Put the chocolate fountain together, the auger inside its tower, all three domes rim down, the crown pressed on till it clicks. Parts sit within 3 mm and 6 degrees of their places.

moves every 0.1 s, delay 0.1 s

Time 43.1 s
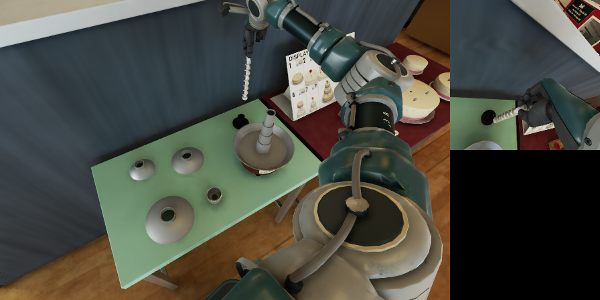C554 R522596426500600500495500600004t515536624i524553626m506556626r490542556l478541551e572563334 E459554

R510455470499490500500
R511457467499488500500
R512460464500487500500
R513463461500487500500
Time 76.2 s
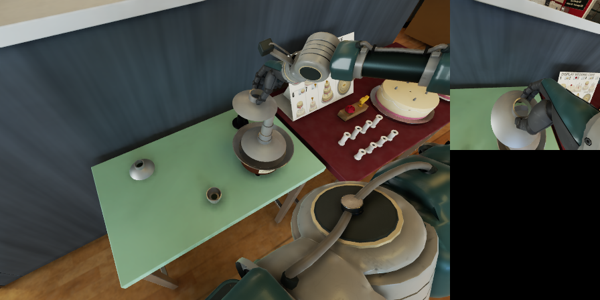C554 R528604379462593500499500600040t515519624i524574625m507574625r490542556l478542551e604539300 E459554

R530527507
R514534503
R503529500
R500520499
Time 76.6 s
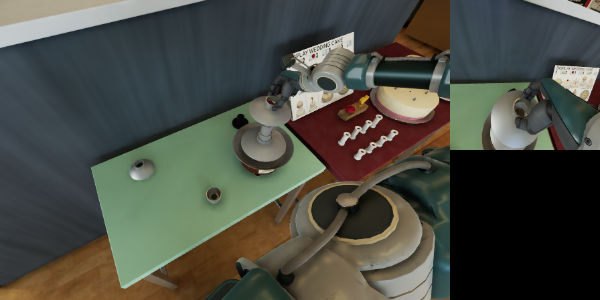C554 R539617382462592500499500600040t515519624i524574625m507574625r490542556l478542551e605537298 E459554

R499510498
hold
hold
hold
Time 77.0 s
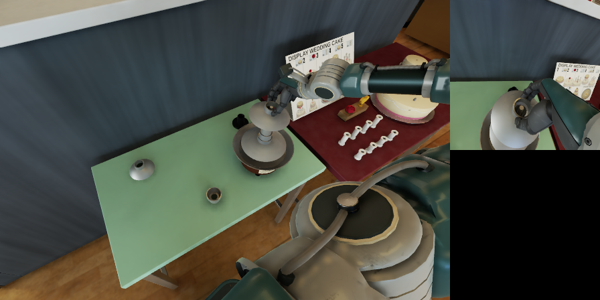C554 R539620382462593500499500600040t515519624i524574625m507574625r490542556l478542551e604538299 E459554

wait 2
R498505499500500497500
R498512499500500494500
R498523499500500495500
R499529499
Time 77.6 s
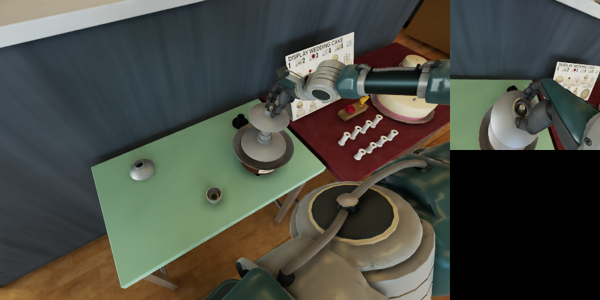C554 R539623382466594500499500600040t515519624i524574625m507574625r490542556l478542551e604540301 E459554

R500526498
R500518498
R500508498
R499502498
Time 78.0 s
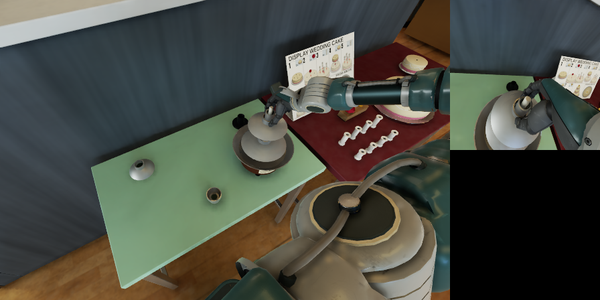C554 R539634382468595500499500600040t515519624i524574625m507574625r490542556l478542551e602544305 E459554

hold
hold
hold
R499501498500500499500
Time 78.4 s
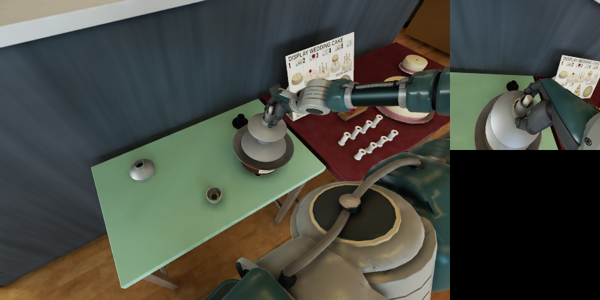C554 R539634382468595500499500600040t515519624i524574625m507574625r490542556l478542551e602544305 E459554

R499503498
R499504498
R500504498
R500504498
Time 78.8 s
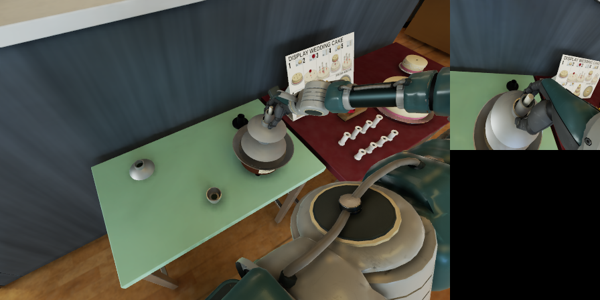C554 R538635382468595500499500600040t515519624i524574625m507574625r490542556l478542551e602544306 E459554

R500504498
R499504499
R499505499
R500505498
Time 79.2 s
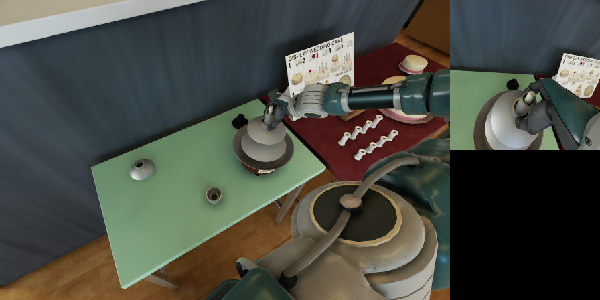C554 R538638382468595500499500600040t515519624i524574625m507574625r490542556l478542551e601545307 E459554

R500505498
R499504499
R499504499t503518496m499490497r500501500
R500504498
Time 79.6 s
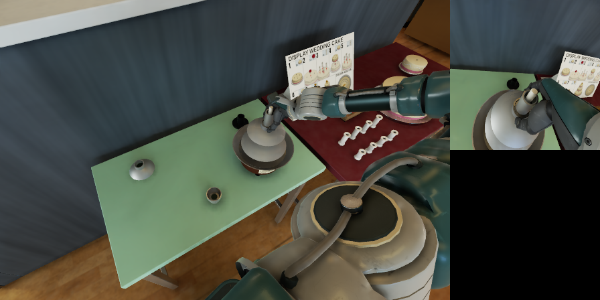C554 R538640382468595500499500600040t515519624i524574625m506574625r490542556l478542551e601546308 E459554

R500504498
R499504498
R499504498
R500505498
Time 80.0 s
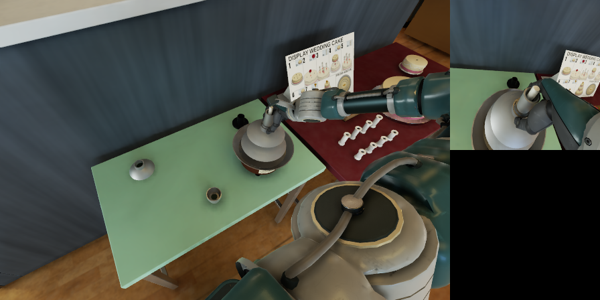C554 R538642382468595500499500600040t516519624i524574625m506573625r490543556l478542551e600547309 E459554

R500505499t500518496i499491499m500491497
R499505499
R499504498
R500504498
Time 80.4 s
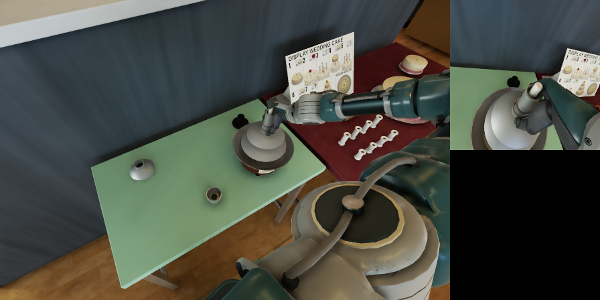C554 R538645382468595500499500600040t515519624i524574626m505574625r490543556l478542551e599548310 E459554

R500505498
R499504499t501509499i500496500m500495499
R499502499t499500500i500499500m500499500
R499501498t500499500i500501500m500501500
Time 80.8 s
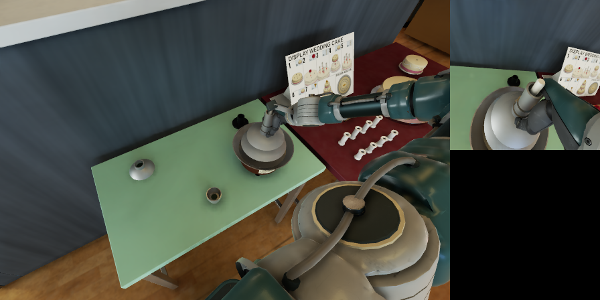C554 R538646382468595500499500600041t515518624i524575626m505574625r490543556l478542551e599549310 E459554

R500501498t500499500i500502500m500502500
Rt500499500i500503500m500502500
Rt500498500i500503500m500503500
Rt500493500i500507500m500508500r500498503l500499503
Rt500494500r500497504
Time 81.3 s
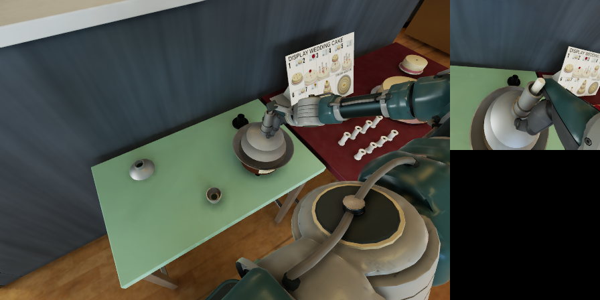C554 R539647382468595499499500600046t515516624i524578626m506577625r490543556l478542551e599549310 E459554

Rm501504500r500498507l501498506
Rt500499500
R499494499r500500504l500500503
R499484499r500500502l500500502
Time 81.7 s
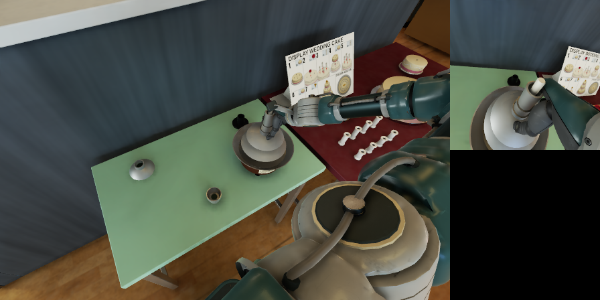C554 R539647382468595499499500600058t515510624i524583626m506583625r490540563l478539557e599549310 E459554

R499470498r500500502
R500457498e510486483
R500448498r500500501l501500501
R500444498
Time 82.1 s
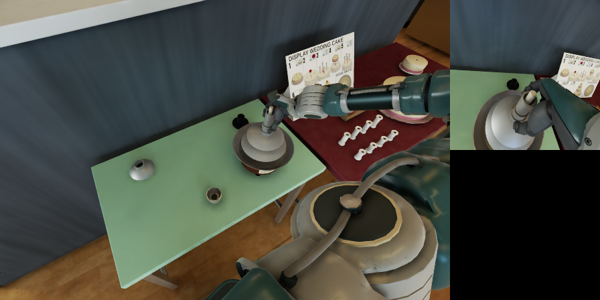C554 R538633382468595500499500600058t515510624i524583626m507583625r490540566l478539559e603543303 E459554

R492451498t500501500i499500500
R480463497500499499500t500506500i499498500m500497500r500500499
R466484495500498499500t500502500m500498500r500500501
R455506494t500504500m500498500r500500501
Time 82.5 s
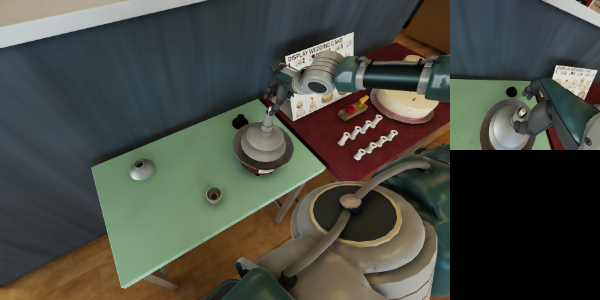C554 R533614382469595500498500600054t515513624i523582626m506582625r490540566l479539559e603541302 E459554

R449521494500498500500t501510499i500494499m500494499r500500498l500500498
R447525494500498499500t500501500i500499500m500499500r500500499l500500501
R448525494500498499500t500497500i501500500r500500501l500500501
R448524493501498499500i500501500r500500501
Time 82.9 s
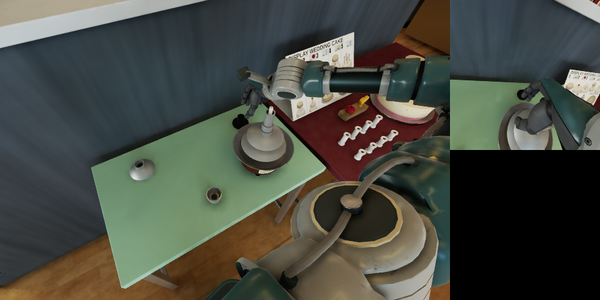C554 R512623379470596498495500600046t515518624i523579626m506578625r490540565l479539559e595551316 E459554

R449524492501498499500
R449525492500498499500
R449525492500498500500
R449524492501498500500
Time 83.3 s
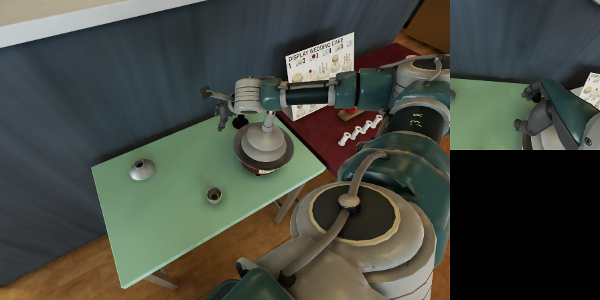C554 R491633376472596497492500600051t515514624i523579625m507580625r490540566l479539560e580563329 E459554

R450523492501498499500e459526521
R450524492500498499500e456524519
R449523493500498499500
R449524493500498499500
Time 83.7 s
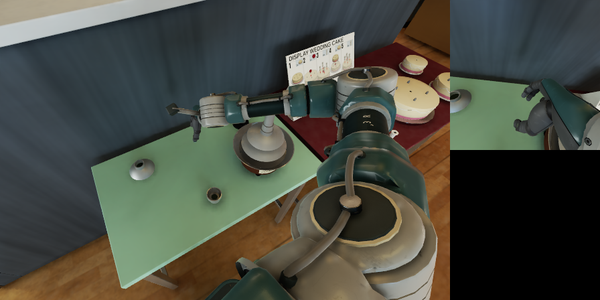C554 R472642374473596497490500599051t515514624i523579625m507580625r490540566l479539560e567571335 E459554

R449524492501498499500
R449524492501498500500
R450524492501498500500
R450524493500498499500e449518498
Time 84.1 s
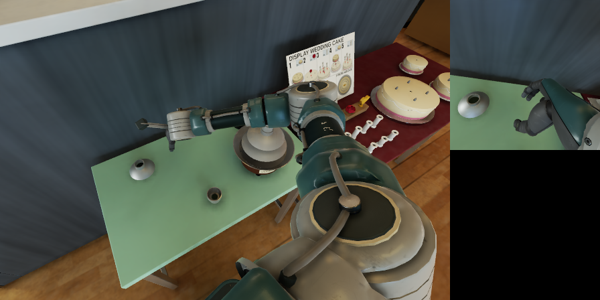C554 R448654371474596496486500599051t515514624i523579625m507580625r490540566l479539560e541585338 E459554

R449523493500498499500e447516495
R449523493501498499500e446516491
R453524492501498500500e449516487
R458524494501498500500
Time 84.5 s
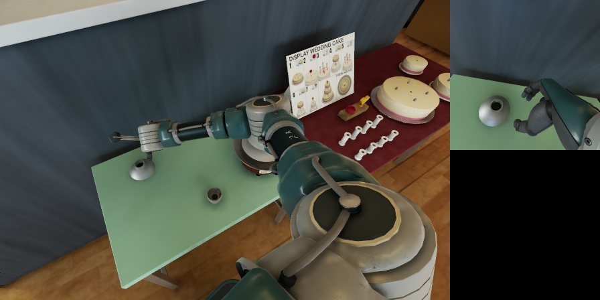C554 R429664369476597495483501599051t515514624i523579625m507580625r490540566l479539560e524590336 E459554

R470523495
R485520496
R496514498
hold
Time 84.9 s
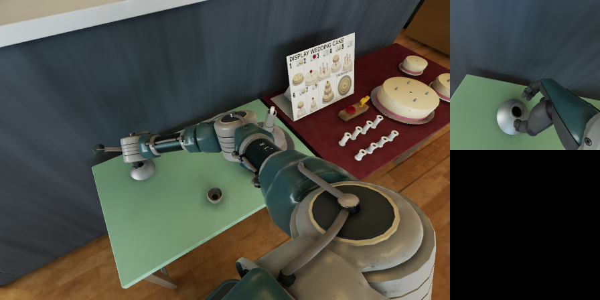C554 R416674367476597495482500598051t515514624i523579625m507580625r490540566l479539560e509597330 E459554

hold
hold
hold
hold
R500509501
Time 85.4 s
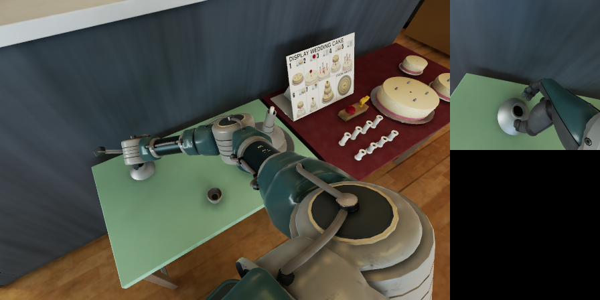C554 R415675367476597496482500598051t515514624i523579625m507580625r490540566l479539560e508597330 E459554

R499518503
R499520501
R499516500t500503500i500497500m500497500
R500510499t500509500i500492500m500491500
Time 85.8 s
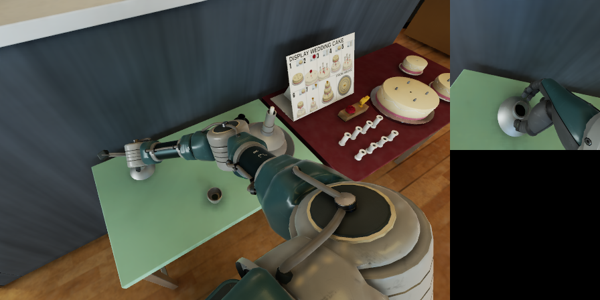C554 R415683368476597495482500598050t515514624i523579625m506579625r490540566l479539560e505600326 E459554

R500505499t500512500i500488500m500488500
Rt500511500i500489500m500489500
Rt500503499i500499499m500499499l500500499
Rt501510498i499498499m500498498r500500497l500500497
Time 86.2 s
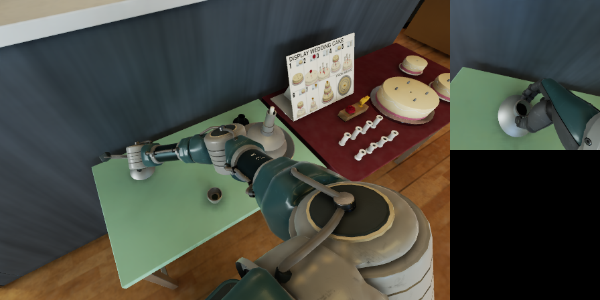C554 R415684368476597496482500598035t515521625i524570626m507570626r490540566l479539560e504601325 E459554

Rt501517495i499495498m499495497l501500497
Rr500500497
Rt501516496i499491498m500491497r500500497l501501498
R501497498l501500498
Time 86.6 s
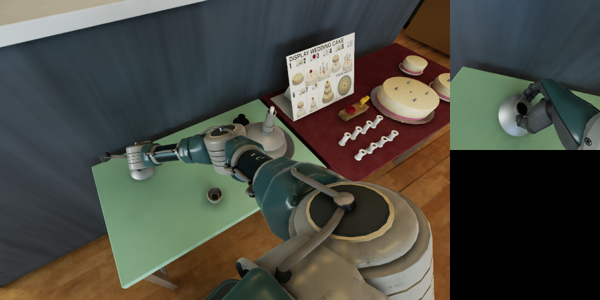C554 R415684368476597496482500598033t515523624i523571625m506571625r490540562l479540556e504601325 E459554

R501489498m500491498r500500497l500500498
R501478499r500500497l500500498e507488511
R505464500
R510455500r500501497l500501498
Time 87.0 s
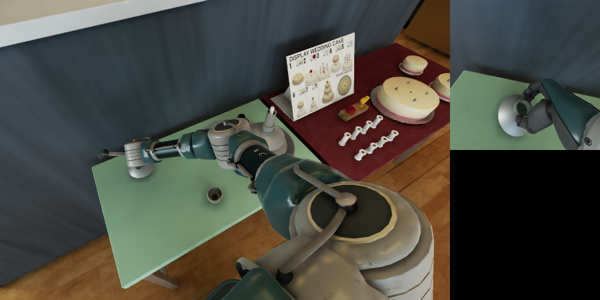C554 R416676368476597496482500598033t515523624i523571625m506571625r490540559l479540554e509597330 E459554

R518451501
R526451502e534476521
R535455502499501499500r499501499l500501499
R542460503500502500500
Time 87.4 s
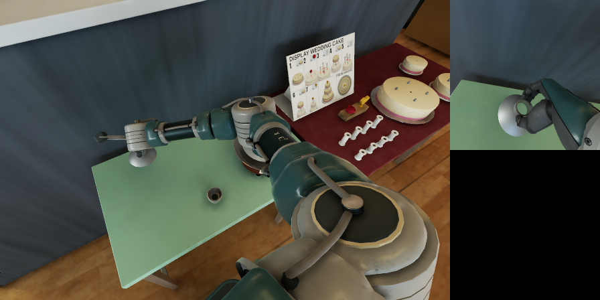C554 R427656369476597496482500598033t515523624i523571625m506571625r490541557l478541552e524587338 E459554

R547467504500503500500
R549470504r500502499
R550472504499502499500
R550472504500502500500e548477499
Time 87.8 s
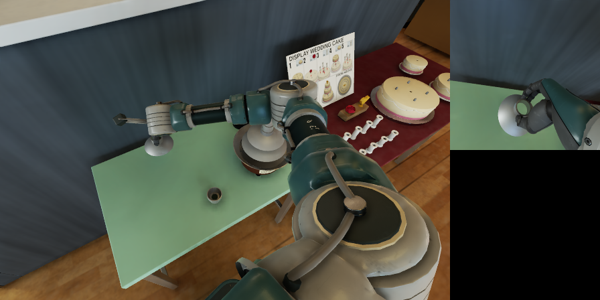C554 R447643372476597497486500599033t515523624i523571625m506571625r490543556l478542551e544579340 E459554

R550473504500502500500e547475496
R550472504499502500500
R549472504499502500500
R549472504500502499500
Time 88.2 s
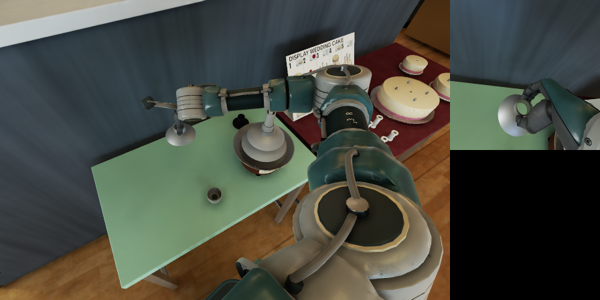C554 R468631374475597497489500599033t515523624i523571625m506571625r490543556l478542551e564569337 E459554

R550472504500502499500
R550472504500502500500
R549472504500502500500
R549472504500502500500
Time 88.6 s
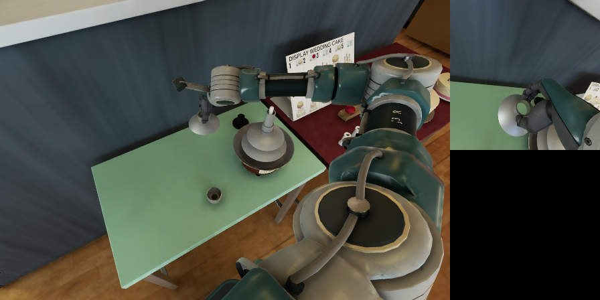C554 R489620376476597498492500600033t515523624i523571625m506571625r490543556l478542551e582559328 E459554

R549472504500502500500
R550472504500502500500
R550472504500502500500
R550472504500502500500e527483465
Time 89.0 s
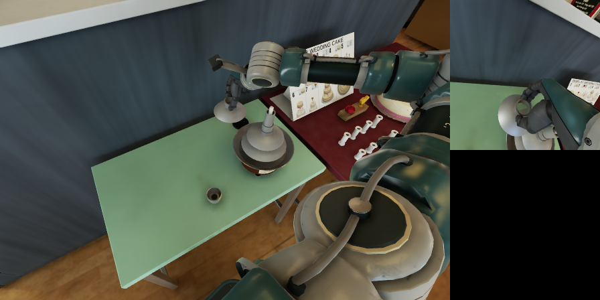C554 R510608379475597499495500600033t515523624i523571625m506571625r490543556l478542551e596549314 E459554

R551476504499503499500
R551483504499503499500
R546502503500502500500
R539523503
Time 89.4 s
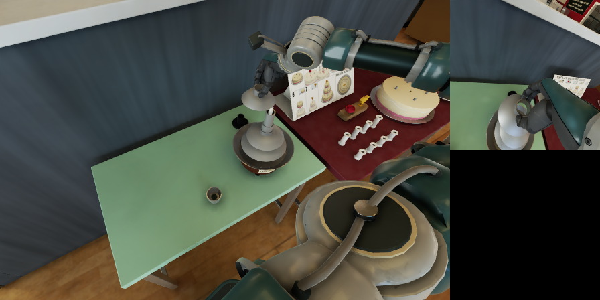C554 R531602381476597499499500600033t515523624i523571625m506571625r490543556l478542551e605543301 E459554

R525537501
R511540500t500515497m500491497
R501532499
R499521499
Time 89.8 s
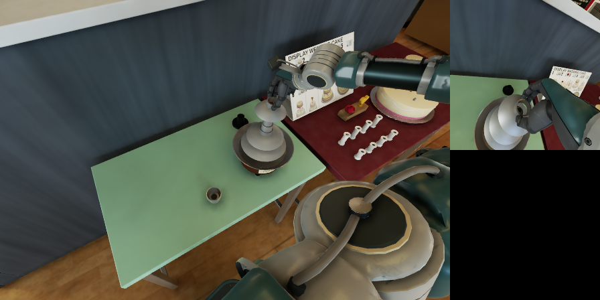C554 R538616382475597499499500600033t515523624i523571625m506571625r490543556l478542551e605542299 E459554

R499509499
hold
hold
R499499498
hold
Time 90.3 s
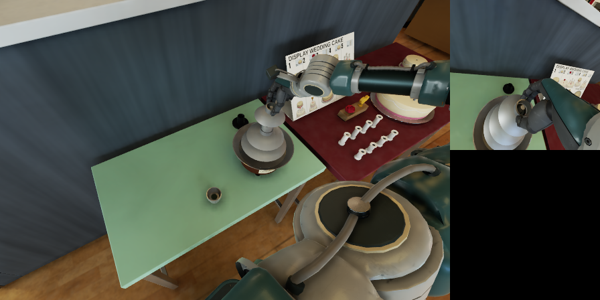C554 R538620382476597500499500600033t514523624i523570625m506571625r490543556l478542551e604543301 E459554

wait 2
R499500499500500499500
R499502500500500498500
R499504500
R499505499
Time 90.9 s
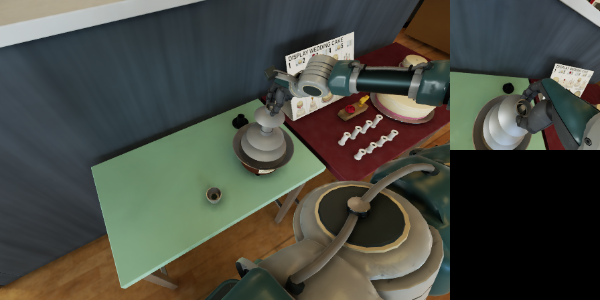C554 R538621382477597499499500600033t514523624i523570625m506571625r490543556l478542551e604543302 E459554

R499505498
R500505498
R500505498t502517496
R500505499
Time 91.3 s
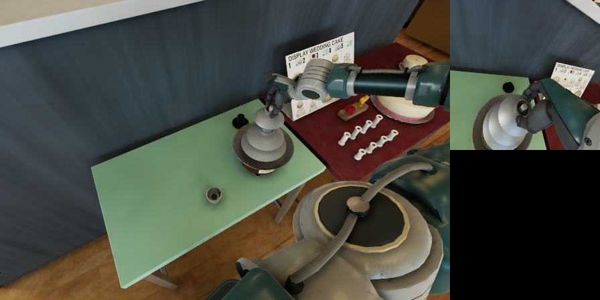C554 R538624382477597499499500600033t515523624i523570625m506571625r490543556l478542551e603544303 E459554

R499505499
R499504498
R499504498
R500504498
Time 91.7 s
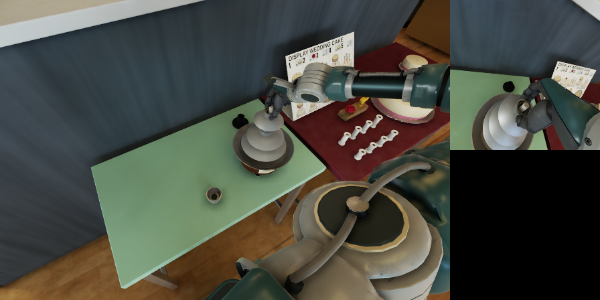C554 R538626382477597499499500600033t515523624i523570625m506571625r490543556l478542551e603544303 E459554

R500505499
R500505499
R499505499
R499504498
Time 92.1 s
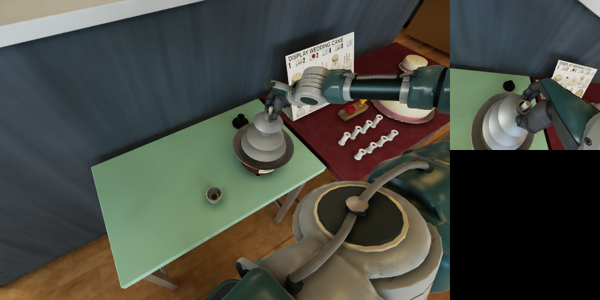C554 R538628382477597499499500600033t515523624i523570625m506571625r490543556l478542551e603545304 E459554

R499504498
R499504498
R500505499
R500505499
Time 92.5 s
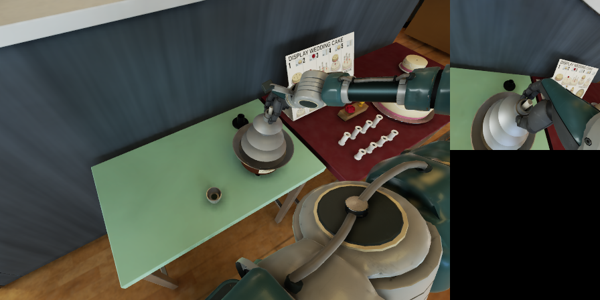C554 R538631382477597499499500600033t515523624i523570625m506571625r490543556l478542551e602545305 E459554

R500505499
R499504498
R499504498
R499504498
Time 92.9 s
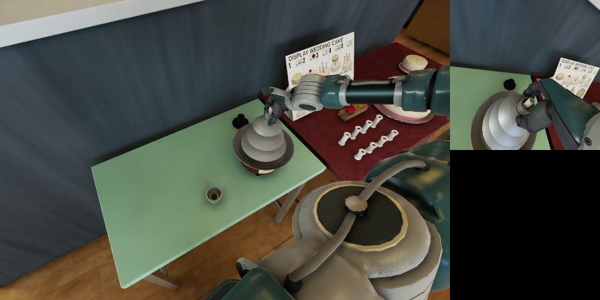C554 R538633382477597499499500600033t515523624i523570625m506571625r490543556l478542551e602546306 E459554

R500505499
R500505499
R499504498t501508499i500496500m500496499
R499502498t499500500i500499500m500499500
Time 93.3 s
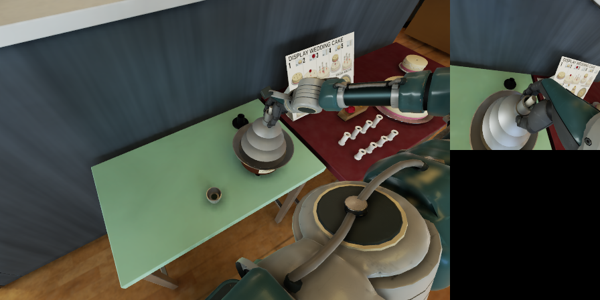C554 R538635382477597499499500600033t515523624i523570625m506571625r490543556l478542551e601546307 E459554

R500501498t500499500i500501500m500501500
Rt500499500i500502500m500502500
Rt500499500i500503500m500502500
Rt500498500i500503500m500503500
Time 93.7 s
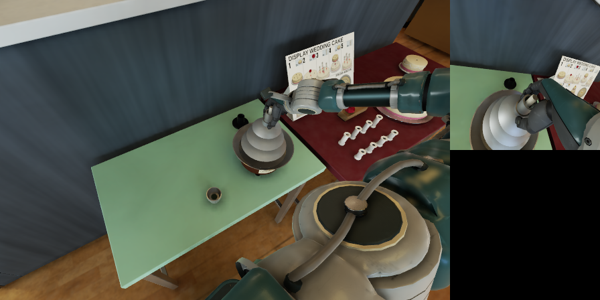C554 R538636382477597499499500600038t515520624i524573625m506573625r490543556l478542551e601546307 E459554

Rt500493500i500506500m500507500r500498504l500499502
Rr500499503l501498505
R499499499i500504500r500498507l500499504
hold
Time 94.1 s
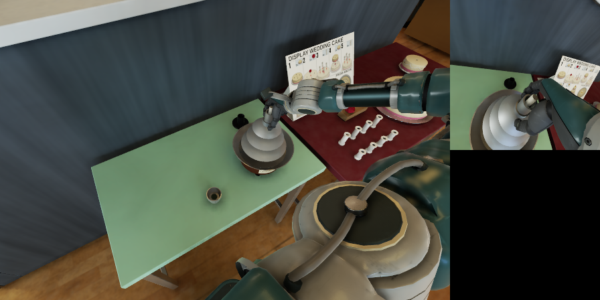C554 R538636382477597499499500600050t514514624i524579625m506580625r490541560l478540555e601546307 E459554

R499491499r500500503l500500502
R500480499r500500502
R500467498r500500502l500500502e507495488
R499456497t501499500i500502500m500501500e508495485
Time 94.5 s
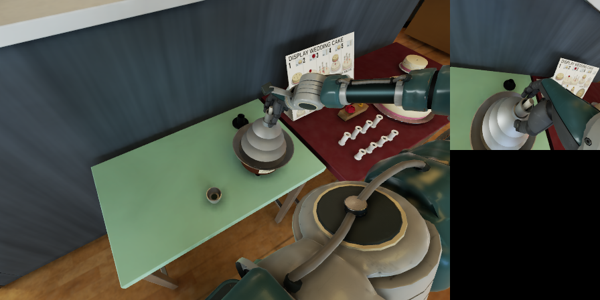C554 R538630382477597499499500600051t514513624i524579625m506580625r490541564l478540557e602545306 E459554

R494451493500500499500t501493500i500507500m500507500r500500502l501500501
R488454487i500508500m500508500l501500501
R476471477500500498500t500494500
R466493467500500497500l500499501
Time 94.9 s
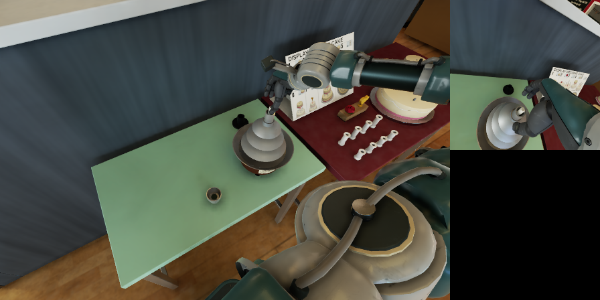C554 R533611377479598500499500600065t515507624i524587625m506587625r490541566l479540559e605543300 E459554

R462513464500500496500
R463526465500500495500
R466533467500499495500
R468536469500499495500
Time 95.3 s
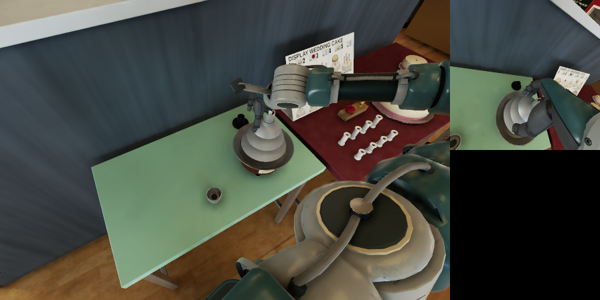C554 R518620363486599500499500600067t515506624i524588625m506588625r490541566l478539559e600547309 E459554

R469537470500500495500
R469537469500500496500
R469537469500500496500
R469537469500500495500
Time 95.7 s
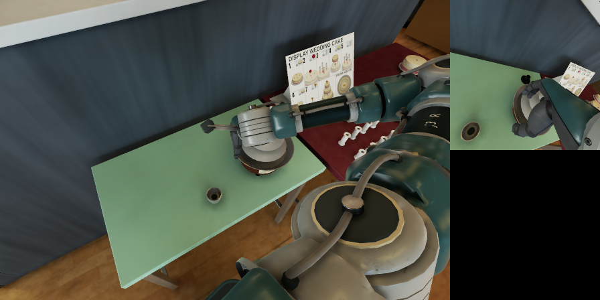C554 R506636350492600500499500600067t515506624i524588625m506588625r490541566l478539559e588558323 E459554

R471540471500500495500
R474542474500500494500e457535523
R479546478
R482548482
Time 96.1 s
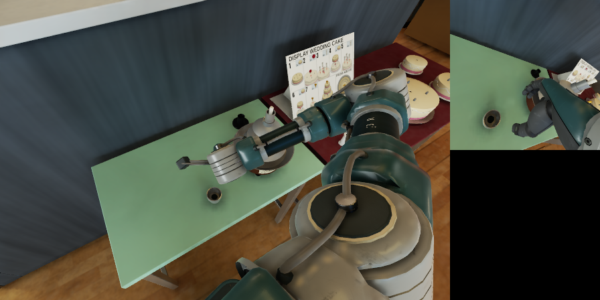C554 R495654339500600500499500600067t515506624i524588625m506588625r490541566l478539559e570574333 E459554

R489549486
R493545491
R497535495e487516499
R499524497
